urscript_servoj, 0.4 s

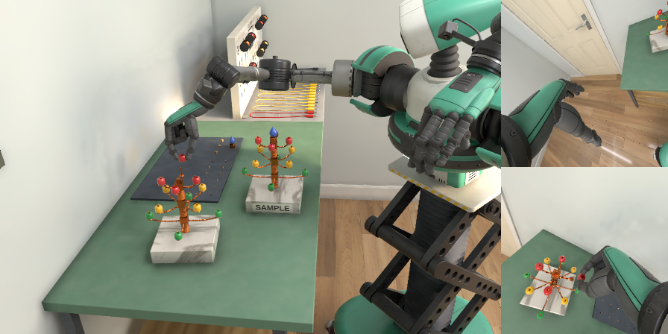R joints 101 49 -73 89 -124 87 -100, 653 -257 1046, 16 19 -97, 78 -63 0, 4, tips 15 34 124, 16 61 125, 7 45 63, -10 43 56, -22 42 51. L joints 104 69 -41 121 89 -111 47, 401 269 1187, 0 0 -100, -100 0 0, 96, tips 15 12 123, 21 -106 124, 4 -106 125, -13 -107 122, -28 -104 102. Torso joints 204. Base. Camera 995 698 1537, -43 -77 -47, -86 51 -6
servoj([1.7571, 0.8477, -1.2666, 1.5533, -2.1609, 1.5161, -1.7446]) # right
rq_move(243) # right
set_thumb([0.015, 0.034, 0.124]) # right
set_index([0.016, 0.061, 0.125]) # right
set_middle([0.007, 0.045, 0.063]) # right
set_ring([-0.010, 0.043, 0.056]) # right
set_little([-0.022, 0.042, 0.051]) # right
servoj([1.8185, 1.2020, -0.7198, 2.1070, 1.5528, -1.9366, 0.8155]) # left
rq_move(0) # left
set_thumb([0.015, 0.012, 0.123]) # left
set_index([0.021, -0.106, 0.124]) # left
set_middle([0.004, -0.106, 0.125]) # left
set_ring([-0.013, -0.107, 0.122]) # left
set_little([-0.028, -0.104, 0.102]) # left
set_torso([0.204])
set_base([0.000, 0.000, 0.0000])

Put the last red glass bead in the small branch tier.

servoj([1.7538, 0.8444, -1.2682, 1.5515, -2.1650, 1.5099, -1.7406]) # right
rq_move(255) # right
set_thumb([0.016, 0.044, 0.121]) # right
set_index([0.018, 0.050, 0.122]) # right
set_little([-0.021, 0.041, 0.051]) # right
set_base([0.000, 0.000, 0.0004])
